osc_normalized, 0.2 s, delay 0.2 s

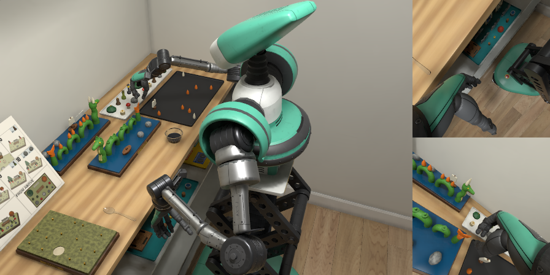R 570 -219 128, 7 -2 -100, 100 -2 7, 13, tips 15 33 124, 24 61 125, 6 61 125, -10 41 62, -21 39 56. L 181 268 -28, -61 10 -78, -74 27 61, 96, tips 15 12 123, 21 -106 124, 4 -106 125, -13 -107 122, -28 -104 102. Base. Camera -190 1032 1035, 27 -74 -62, -94 -35 1

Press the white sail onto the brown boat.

[-0.018, -0.200, -0.127, 0.022, -0.010, 0.052, 0.63, 0.000, 0.000, 0.000, 0.000, 0.000, 0.000, 0.000, 0.000, 0.000, 0.000, 0.000, 0.000, 0.000, 0.000, 0.000, 0.000, 0.000, 0.000, 0.000, 0.000, 0.000, -1.00, 0.000, 0.000, 0.000, 0.000, 0.000, 0.000, 0.000, 0.000, 0.000, 0.000, 0.000, 0.000, 0.000, 0.000, 0.000, 0.000, 0.000, 0.000]
